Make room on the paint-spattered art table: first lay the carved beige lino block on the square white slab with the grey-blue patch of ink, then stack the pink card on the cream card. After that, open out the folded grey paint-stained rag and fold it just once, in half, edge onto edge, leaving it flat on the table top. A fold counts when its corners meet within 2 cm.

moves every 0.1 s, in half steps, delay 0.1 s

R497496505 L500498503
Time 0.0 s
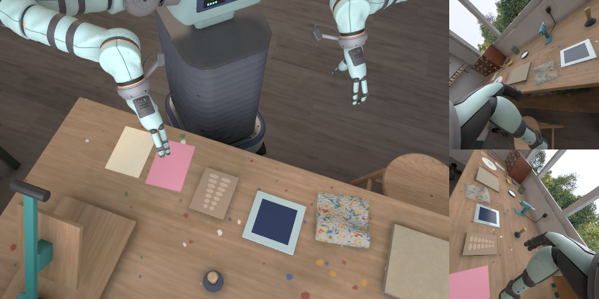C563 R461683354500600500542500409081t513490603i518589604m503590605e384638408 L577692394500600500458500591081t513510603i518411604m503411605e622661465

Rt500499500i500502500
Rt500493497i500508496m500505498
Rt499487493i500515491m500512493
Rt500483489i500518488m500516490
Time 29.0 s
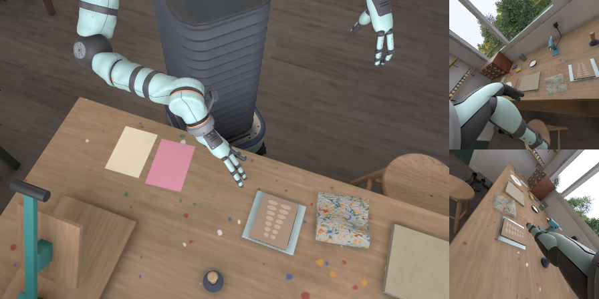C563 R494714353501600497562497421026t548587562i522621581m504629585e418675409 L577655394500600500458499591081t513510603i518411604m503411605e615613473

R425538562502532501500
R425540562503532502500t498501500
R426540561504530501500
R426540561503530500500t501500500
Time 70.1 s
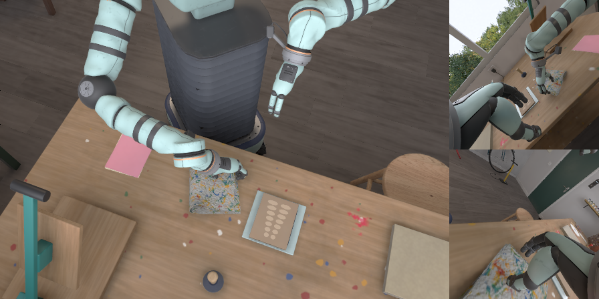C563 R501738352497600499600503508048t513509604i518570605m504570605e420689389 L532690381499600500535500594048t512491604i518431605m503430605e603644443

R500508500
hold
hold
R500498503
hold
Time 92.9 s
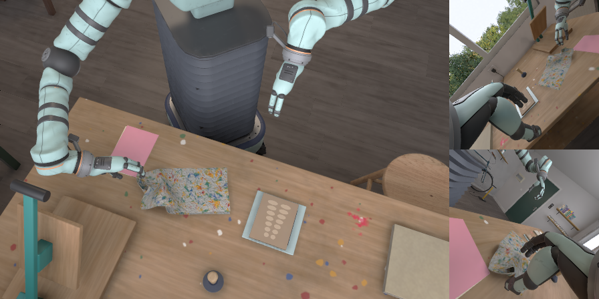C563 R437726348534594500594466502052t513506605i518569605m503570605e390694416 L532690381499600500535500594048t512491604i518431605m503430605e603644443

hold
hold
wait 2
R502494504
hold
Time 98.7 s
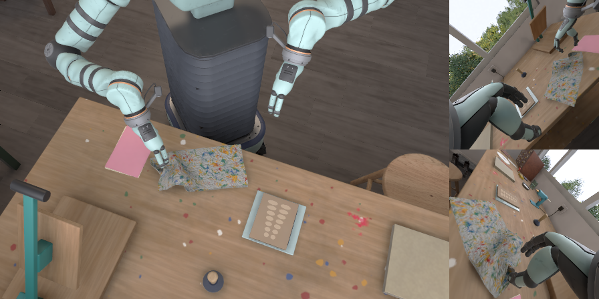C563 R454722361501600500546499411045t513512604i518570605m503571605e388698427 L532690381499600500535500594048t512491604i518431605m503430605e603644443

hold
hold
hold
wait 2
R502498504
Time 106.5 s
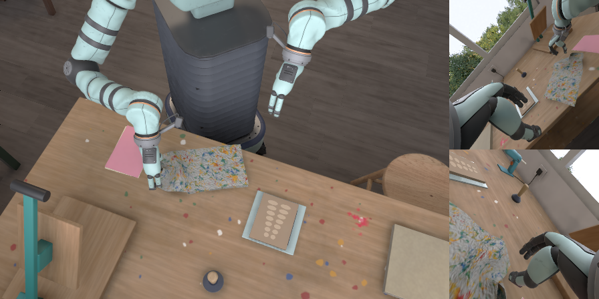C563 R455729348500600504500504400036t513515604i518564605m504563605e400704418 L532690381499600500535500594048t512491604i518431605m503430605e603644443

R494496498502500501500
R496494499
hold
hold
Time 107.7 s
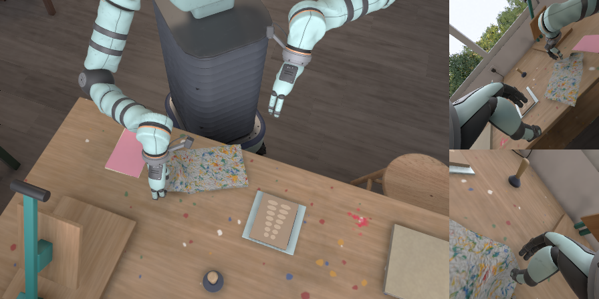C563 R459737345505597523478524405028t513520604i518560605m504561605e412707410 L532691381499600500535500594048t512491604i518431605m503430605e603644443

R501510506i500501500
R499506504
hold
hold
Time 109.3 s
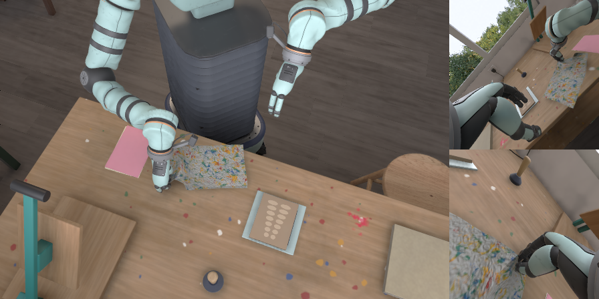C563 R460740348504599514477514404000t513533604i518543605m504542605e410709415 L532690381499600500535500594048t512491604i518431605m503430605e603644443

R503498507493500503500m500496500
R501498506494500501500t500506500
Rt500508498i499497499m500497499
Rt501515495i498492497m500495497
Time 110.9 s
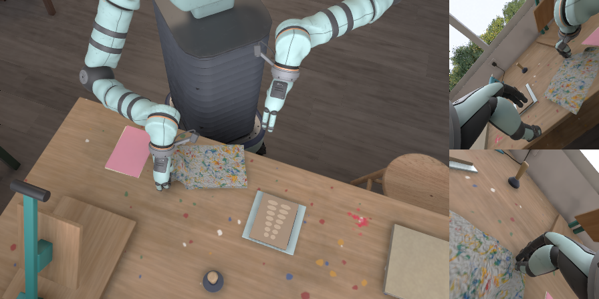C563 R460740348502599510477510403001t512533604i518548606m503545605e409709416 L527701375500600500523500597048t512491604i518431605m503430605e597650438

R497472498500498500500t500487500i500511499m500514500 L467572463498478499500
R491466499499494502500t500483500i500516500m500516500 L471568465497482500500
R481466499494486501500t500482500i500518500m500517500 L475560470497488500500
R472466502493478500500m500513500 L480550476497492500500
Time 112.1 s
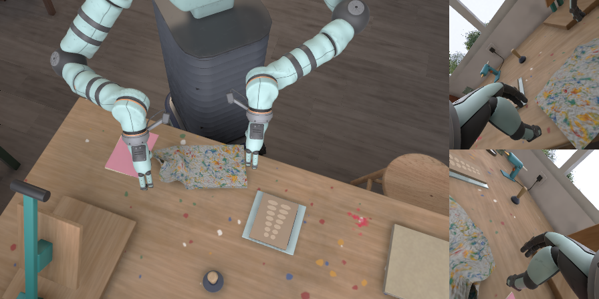C563 R449728348500600500508500400048t512509605i518570605m503570605e393700421 L517725362500600500505500600048t512491604i518431605m503430605e578667430

L495502497
L487514491500496500500
L480528484500494500500
L472538478498492499500
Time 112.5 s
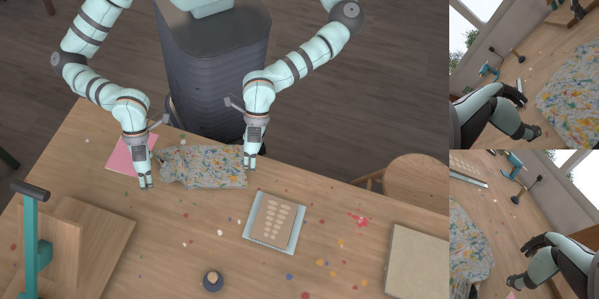C563 R449728349500600500508500400048t512509605i518570605m503570605e393700421 L514729360500600500503500600048t512491604i518431605m503430605e573669429

L472540478497492500500
L475536480497494500500
R500496503 L485528487
L493520495
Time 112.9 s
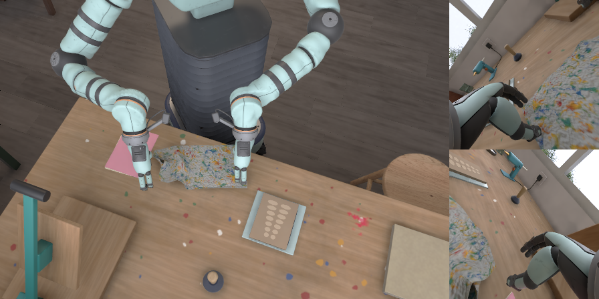C563 R449728348500600500508500400048t512509605i518570605m503570605e393700421 L509737355501600500499500600048t512491604i518431605m503430605e564673428

L499512502
L500506503
hold
L500498503
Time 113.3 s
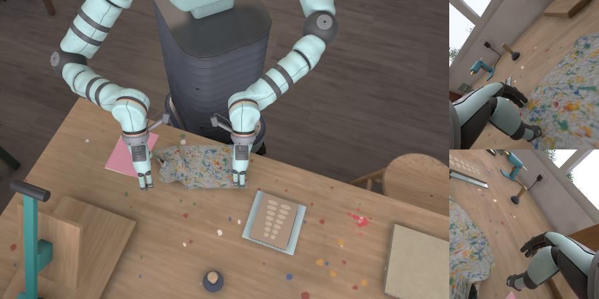C563 R449728349500600500508500400048t512509605i518570605m503570605e393700421 L509740355501600499499501600048t512491604i518431605m503430605e561675428

hold
Lt501500500
Lt501497500i500503500m500503500
Lt500495500i500505500m500505500
Li500505500m500505500
Lt500495500i500505500m500505500
Lt500496500i500505500m500505500
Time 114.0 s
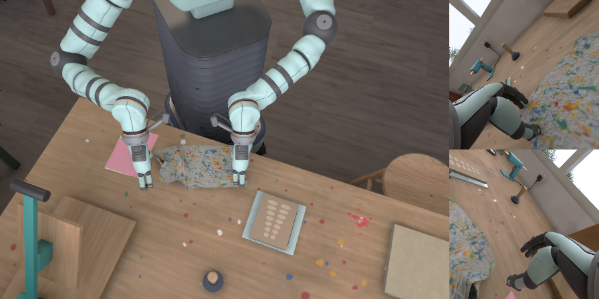C563 R449728349500600500508500400048t512509605i518570605m503570605e393700421 L509740355501600499499501600040t512488604i518435605m503434605e561675428

Lt500496500m500505500
Lt500496500i500504500m500505500
Lt500495500i500504500m500505500
Li500504500m500506500
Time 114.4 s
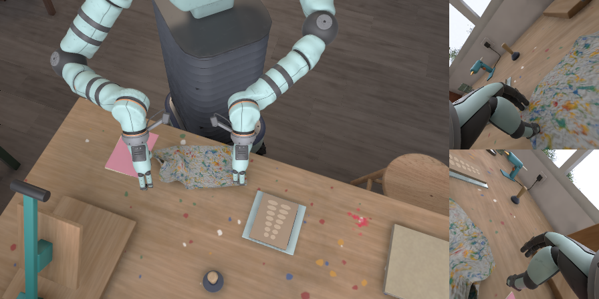C563 R449728349500600500508500400048t512509605i518570605m503570605e393700421 L509740355501600499499501600035t512486605i518439605m503439605e561675428

Lt500495500i500504500m500506500
Lt500494500i500505500m500506500
Lm500506500
Lt501493500i500505500m500506500
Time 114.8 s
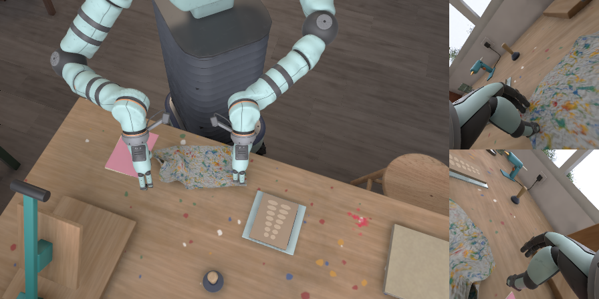C563 R449728349500600500508500400048t512509605i518570605m503570605e393700421 L509740355500600499499501600028t512485605i518443605m503445606e561675428

Lt501493499i500505500m500506499
Lt501492499i500505500m500506499
Lt500492500i500505500m500506500
Lt500494500i500506500m500505500
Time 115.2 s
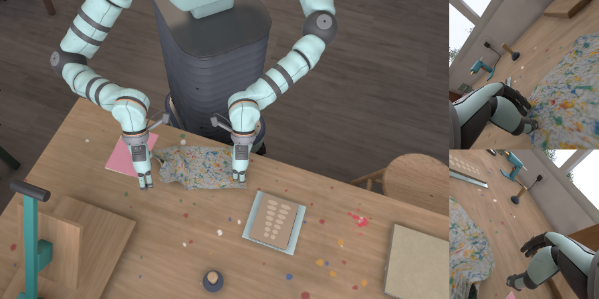C563 R449728349500600500508500400048t512509605i518570605m503570605e393700421 L509740355501600499499501600017t513480605i518448605m503452605e561675428

Lt500493500i500506500m500505500
Lt500491499i499507499m500506499
Lt500491499i499507499m500505500
Lt500496499i500507499
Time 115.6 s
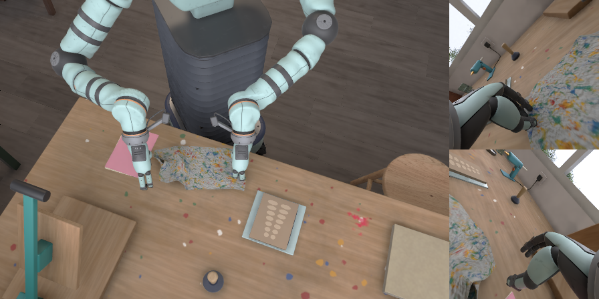C563 R449728349500600500508500400048t512509605i518570605m503570605e393700421 L509740355500600499499501600007t512476605i518453606m503459605e561675428

Li500505499
Lt501498499i500502499
Lt501491498i499503499m501502499
Lt502485495i499506497m501504497
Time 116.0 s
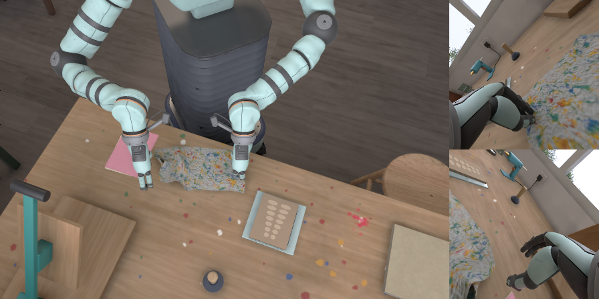C563 R449728348500600500508500400048t512509605i518570605m503570605e393700421 L509740355501600499499501600000t512471604i518460605m503462605e561675428

Lt502482494i499508496m501506497
hold
L500498503
hold
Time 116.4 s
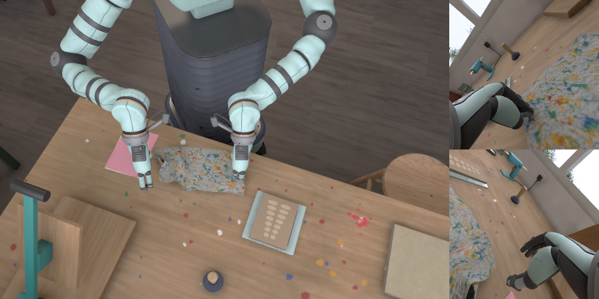C563 R449728348500600500508500400048t512509605i518570605m503570605e393700421 L509740355501600499499501600000t513466603i517460605m505464605e561675428

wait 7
L500496503
L501492506
L502484511e508488496
L502474518
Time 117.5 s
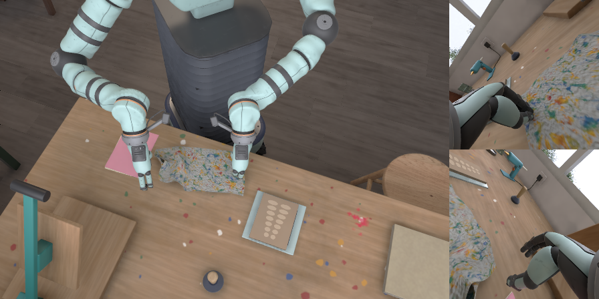C563 R449728348500600500508500400048t512509605i518570605m503570605e393700421 L508740355500600499499501600000t513465603i518459605m505464605e561675428

L501466523
L501460527
L501458527m499500498
L501460527
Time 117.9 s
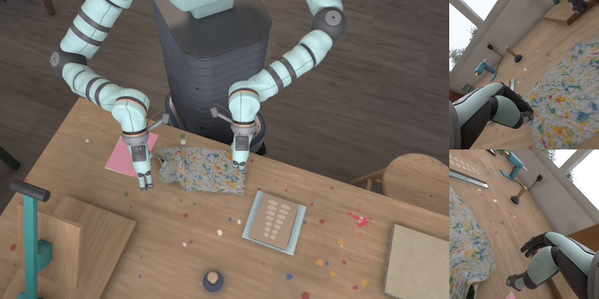C563 R449728349500600500508500400048t512509605i518570605m503570605e393700421 L508733359500600499499501600000t513465603i518459605m505464605e566672428

L500464524m499500498
L502472518t501496498i499505498m500499500
L501480513t500502500i500501500m500497501
hold
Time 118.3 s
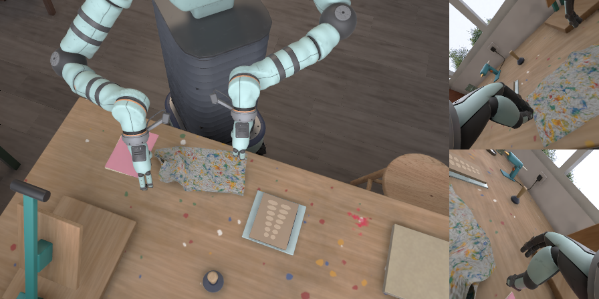C563 R449728349500600500508500400048t512509605i518570605m503570605e393700421 L509726364500600499499501600000t512464603i517459605m504462604e571669428

L499496504
hold
hold
L502498501
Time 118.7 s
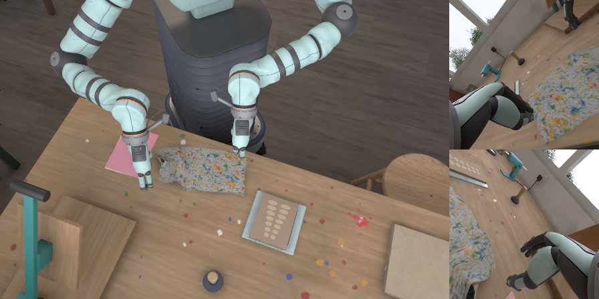C563 R449728348500600500508500400048t512509605i518570605m503570605e393700421 L508725365501600499499501600000t512467603i518458605m504459605e571668428

L501500498t500505501i500494501m499493501
L499504494502502501500t500517502i501483502m499481502
L498508489t500524501i501475501m500472501
L496508488500502500500t500521500i500476499m500479500
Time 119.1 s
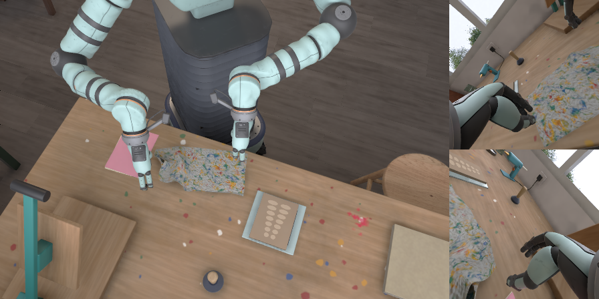C563 R449728349500600500508500400048t512509605i518570605m503570605e393700421 L508726363500600500500500600015t512476605i518449607m503448606e570668428

L496508488500504500500i499484498m501485499
L499508487
L499508487500502500500
L496510488
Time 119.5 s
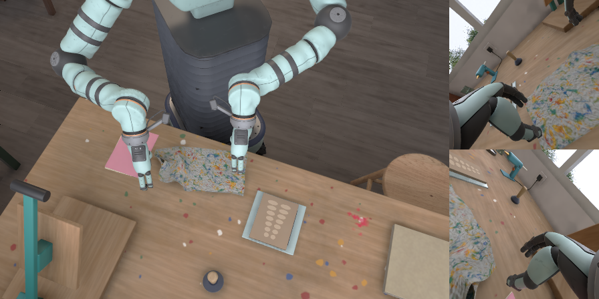C563 R449728348500600500508500400048t512509605i518570605m503570605e393700421 L508729360500600500502500600051t512492604i518429605m504429606e567670428

L496510488500502500500
L498508489500504500500
L498508489
L496508488500502500500
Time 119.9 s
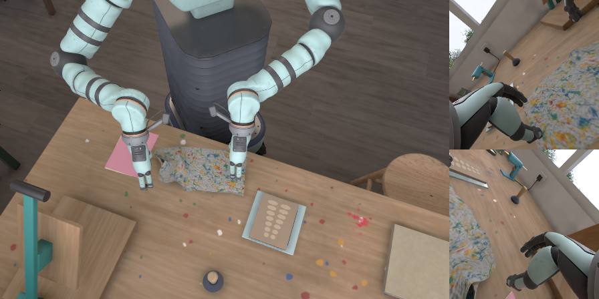C563 R449728348500600500508500400048t512509605i518570605m503570605e393700421 L507732357500600501504499600052t512493604i518429605m504428606e564671427

L496508488500502500500
L496508488500504500500
L499510487
L498508489500502500500
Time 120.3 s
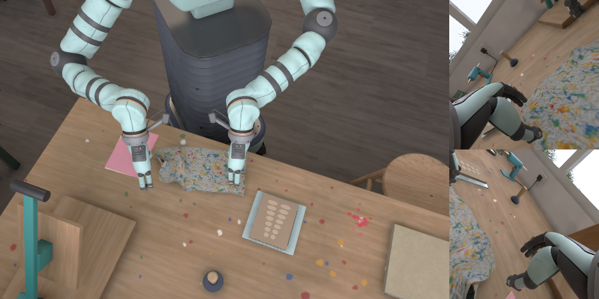C563 R449728348500600500508500400048t512509605i518570605m503570605e393700421 L506735353501600502506498600052t512493604i518429605m504428606e560672427

L497506491500502500500
L497504493
L501502496
hold
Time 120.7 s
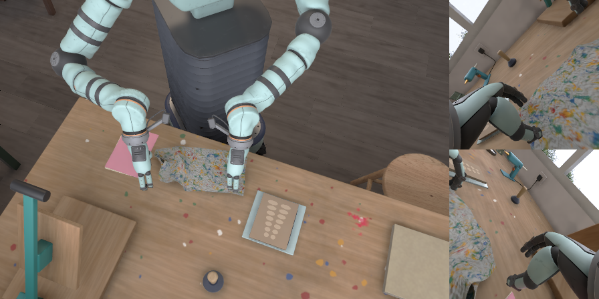C563 R449728348500600500508500400048t512509605i518570605m503570605e393700421 L505737351501600502507498600052t512493604i518429605m504428606e556673427

hold
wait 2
L500504503
L500510503499502502500
L500512503497502500500
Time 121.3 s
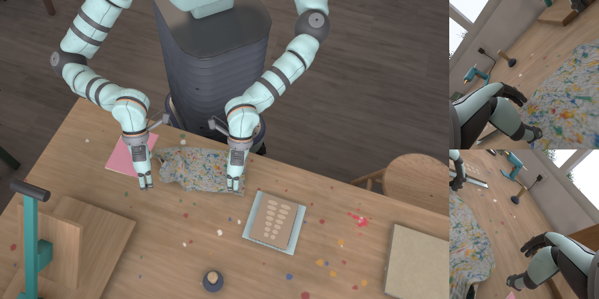C563 R449728349500600500508500400048t512509605i518570605m503570605e393700421 L505737350501600502507498600052t512493604i518429605m504428606e555673427

L502510504497500500500
L502504504
hold
Lt501500500
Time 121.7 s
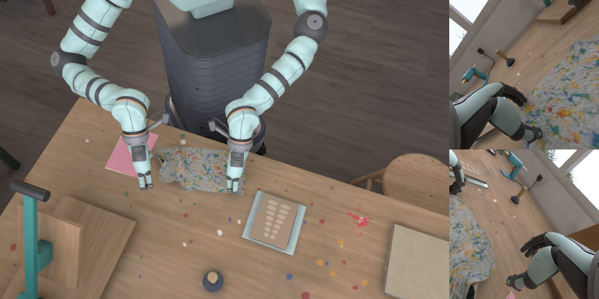C563 R449728349500600500508500400048t512509605i518570605m503570605e393700421 L505740350500600500508500600052t512493604i518429605m504428605e554675428

Lm499501500
Lt501496500i500503500m499503500
L500500503t500494500i500505500m500505500
L500502503i500505500m500505500
Lt500495500i500505500m500505500
L502502504t500495500i500505500m500505500
Li500505500m500505500
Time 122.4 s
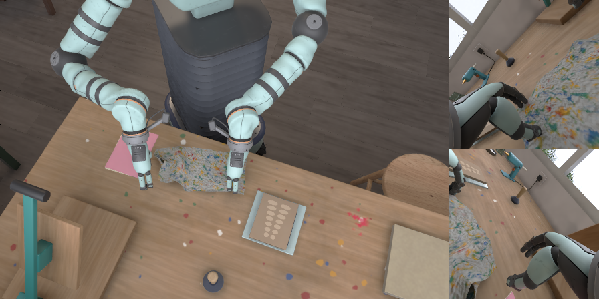C563 R449728349500600500508500400048t512509605i518570605m503570605e393700421 L505740350500600500508500600045t512490604i517433605m503432605e554675428

Lm500505500
Lt500495500
hold
Lt500499500i501500500m500501500
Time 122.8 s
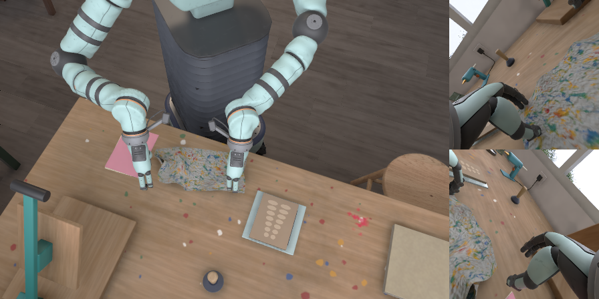C563 R449728349500600500508500400048t512509605i518570605m503570605e393700421 L505740350500600500508500600042t512490605i517435605m503435605e554675428

Lt501493500i500504500m500502500
Lt501486498i500508499m500504499
Lt501482497i500511498m500506499
L502500501t501482497i500511498m500506499
L502498501t501485497i500510498m500506499
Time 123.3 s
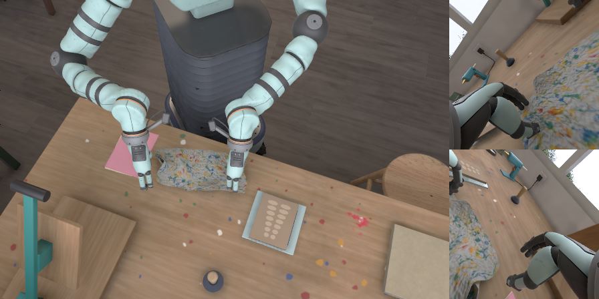C563 R449728349500600500508500400048t512509605i518570605m503570605e393700421 L505740350500600500508500600027t513480603i518441604m503439604e554675428

Lt501491498i500509498m500505499
Lt501493499i500508499m500505500
Lm500504500
Lt500495499i500505500m500504500
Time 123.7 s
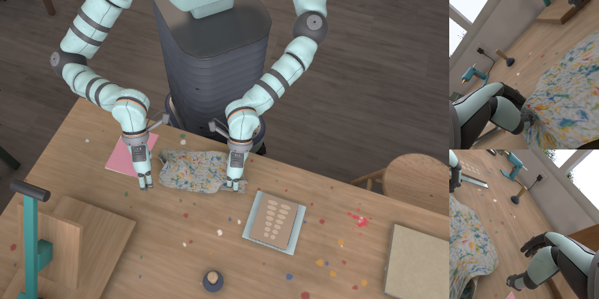C563 R449728348500600500508500400048t512509605i518570605m503570605e393700421 L505740350500600500508500600010t514470601i518449603m503445604e554675428

Lt500494498i499506499m500505499
hold
Lt501494498i500506498m500504499
hold
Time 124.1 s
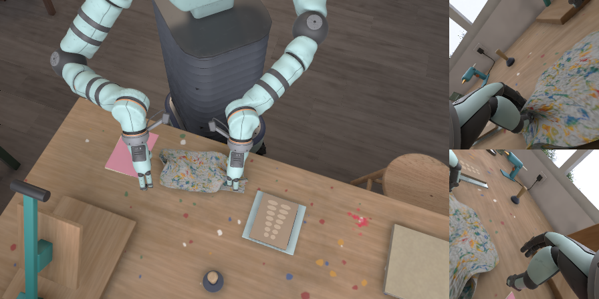C563 R449728348500600500508500400048t512509605i518570605m503570605e393700421 L505740350500600500508500600003t513467601i518453603m503450603e554675428

Lm500503500
Lt500495499i499504499
Lt500497500
Lt500499500i500502500
Lt500500501i500502500m500502500
Lt501495499i500505499m500503500
L502496504t501491497i500507497m500504498
Lt501490496i500508497m500505498
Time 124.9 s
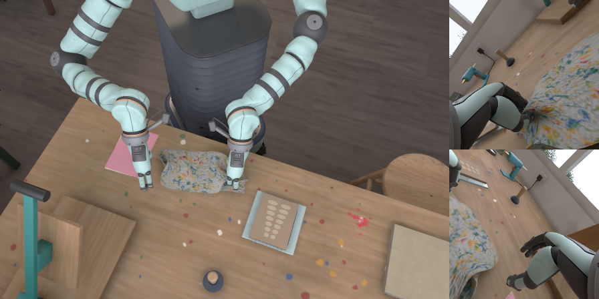C563 R449728349500600500508500400048t512509605i518570605m503570605e393700421 L505740350500600500508500600003t513468603i517454604m503451605e554675428

hold
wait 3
Lt501490497
L501492506m501504499
L501486508
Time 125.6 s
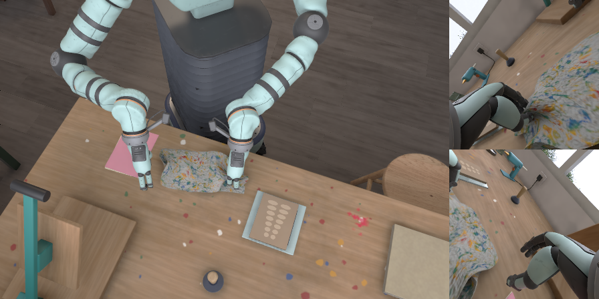C563 R449728349500600500508500400048t512509605i518570605m503570605e393700421 L505740350500600500508500600001t514467602i518454604m503453604e555674428

L501476513t501490496i499509497m501505498e515486496
L500466517t501489496e522480493
L502460521e525480496
L502456521
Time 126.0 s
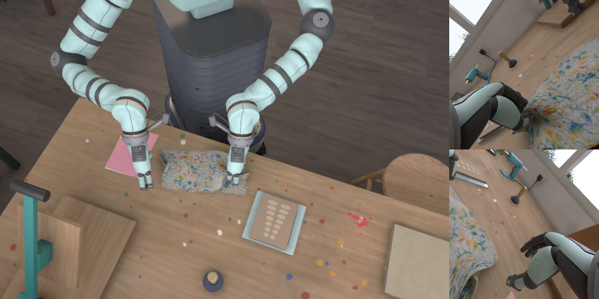C563 R449728348500600500508500400048t512509605i518570605m503570605e393700421 L505735353500600500508500600001t514467603i518454605m504453604e560671427

L502456521i498510496m500505498
L502458521
L503466517
L502476511i500510496
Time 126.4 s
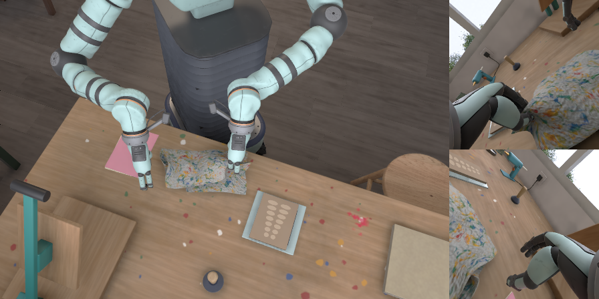C563 R449728349500600500508500400048t512509605i518570605m503570605e393700421 L506727357500600500508500600000t513467603i517454605m504454604e565668426

L500486507
hold
L500496503
hold
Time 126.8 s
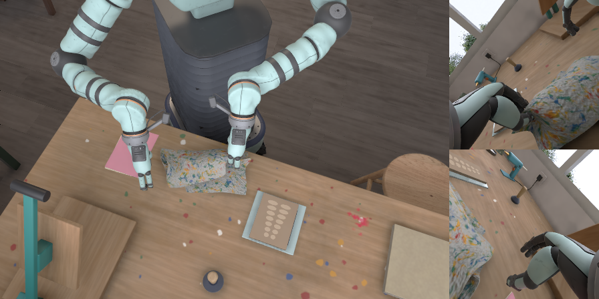C563 R449728348500600500508500400048t512509605i518570605m503570605e393700421 L506724358500600500508500600001t513467603i518454605m504454605e566666426

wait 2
L503494507497498500500
L504490512493498500500
L505484521488496499500
L508478527486494500500
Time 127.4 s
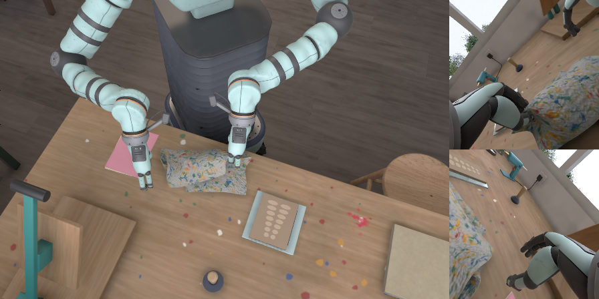C563 R449728348500600500508500400048t512509605i518570605m503570605e393700421 L506723359500600497506503600001t513467603i518454605m504454605e569666427

L509474533482494502500
L510472534482494502500
L509474533483494500500
L507478529484494499500
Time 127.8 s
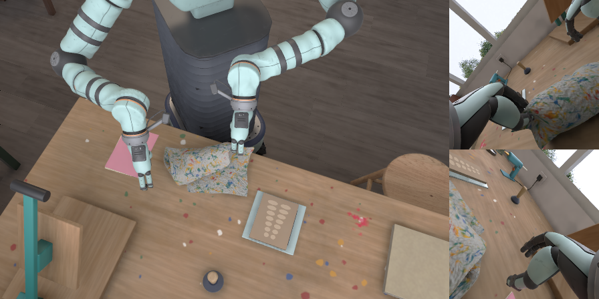C563 R449728349500600500508500400048t512509605i518570605m503570605e393700421 L508718365500599485502515599001t513467603i518454605m504454605e574667429

L505484521488496499500
L504488515493498500500e506496502
hold
hold
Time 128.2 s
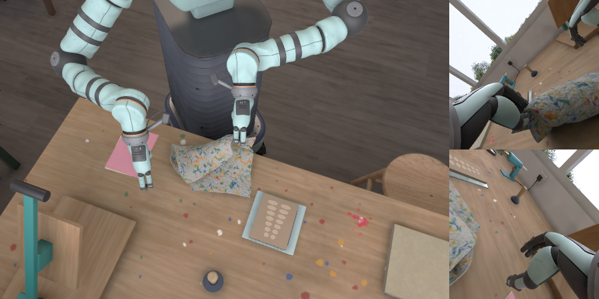C563 R449728348500600500508500400048t512509605i518570605m503570605e393700421 L509715369501597476499524597001t513467603i518454605m504454605e577667430

L500496503
hold
hold
hold
hold
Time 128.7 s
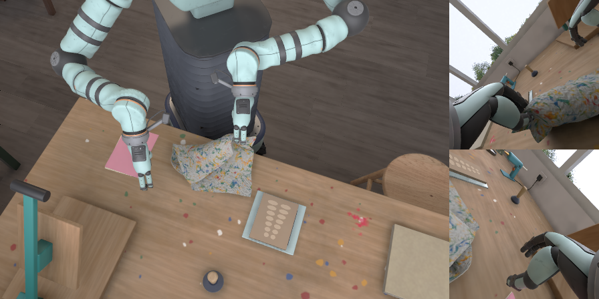C563 R449728348500600500508500400048t512509605i518570605m503570605e393700421 L509714369501597476499524597001t513467603i518454605m504454605e578667430

hold
hold
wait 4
R511496505502494501500t500497500i500503500m500503500
R527496507506488502500
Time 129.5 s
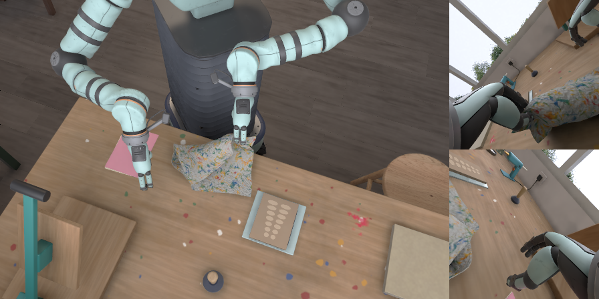C563 R449728349500600500509500400048t512509605i518570605m503570605e393699420 L509714369501597476499524597001t513467603i518454605m504454605e577667430

R548496509510480502500
R562494512515474503500
R573494514517468504500
R579496513517466504500
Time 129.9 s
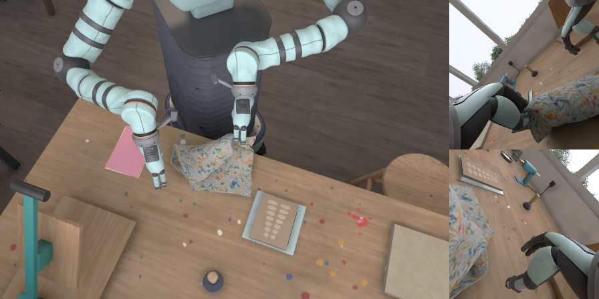C563 R458728350497600508522508403054t512506605i518573605m503572605e397699414 L509714369501597476499524597001t513467603i518454605m504454605e577667430

R576500514515472503500
R569506514512478504500
R557514513507488500500
R541520511503496500500
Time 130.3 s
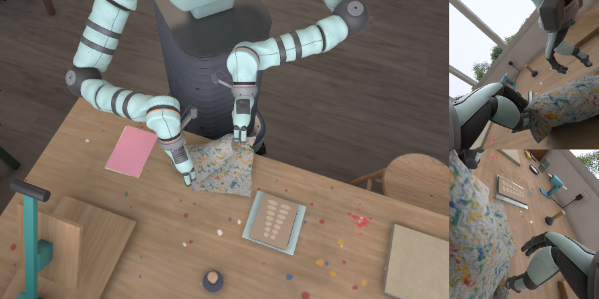C563 R474729353491598518542520412054t512506605i518573605m503572605e407699404 L509714369501597476499524597001t513467603i518454605m504454605e577667430

R523522509500498500500
R511522508
R505520506
R504518505
